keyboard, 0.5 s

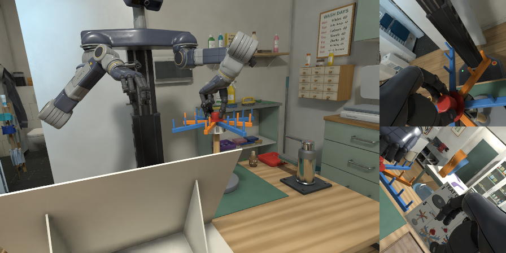R -166 81 699, 19 95 -26, 68 -32 -66, 37, tips 15 21 124, 24 72 125, 7 72 125, -10 40 66, -21 39 59. L 82 138 745, -1 100 0, 72 1 -70, 20, tips 20 -29 124, 23 -65 126, 6 -63 125, -10 -43 56, -22 -41 51. Base. Camera 402, -1 23 97, 100 5 0

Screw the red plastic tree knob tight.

R> x1 L> q12 z4 thumb 7 31 11 index 2 -20 6 middle 0 -16 6
